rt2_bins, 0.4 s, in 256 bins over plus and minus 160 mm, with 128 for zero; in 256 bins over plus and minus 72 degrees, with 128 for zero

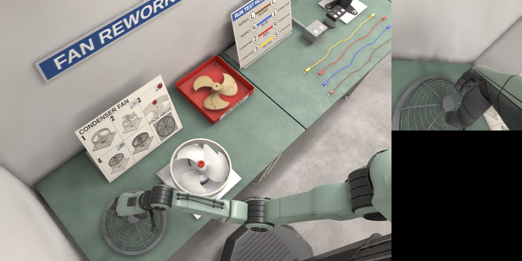R 553 478 100, 0 -1 -100, 72 70 -1, 66, tips 19 14 149, 27 99 150, 5 99 150, -16 99 146. Base. Camera 204 535 1406, 33 -33 -89, -64 -77 5

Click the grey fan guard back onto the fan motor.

0 128 129 121 128 128 129 108 128 129 128 128 127 128 128 128 128 128 128 128 128 128 128
